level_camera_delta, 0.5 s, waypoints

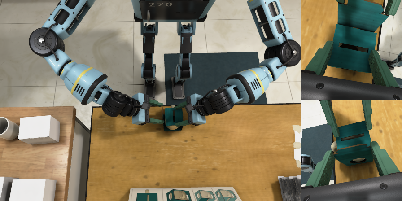R 26 929 298, 78 63 3, 3 1 -100, 61. L 100 961 296, -65 76 -2, -3 0 100, 61. Base. Camera 1819, -1 93 35, 100 1 0

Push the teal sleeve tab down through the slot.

R501500499500500500471 L500502500500500500500
